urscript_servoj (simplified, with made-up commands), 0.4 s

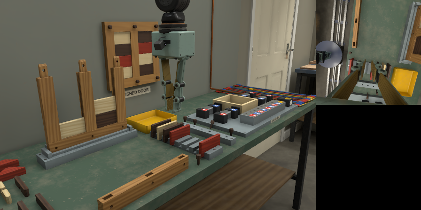R joints -15 30 115 0 34 104, 684 180 165, 1 0 -100, 100 2 1, 23. Torso joints 135. Base. Camera 87 803 412, 71 -65 -28, -69 -73 -3
servoj([-0.2691, 0.5305, 1.9998, -0.0002, 0.5993, 1.8194])
rq_move(222)
set_torso([0.135])
set_base([0.000, 0.000, 0.0000])

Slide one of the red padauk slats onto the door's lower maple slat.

servoj([-0.2072, 0.5008, 2.2000, -0.0092, 0.4367, 1.7747])
set_base([0.000, 0.000, -0.0003])
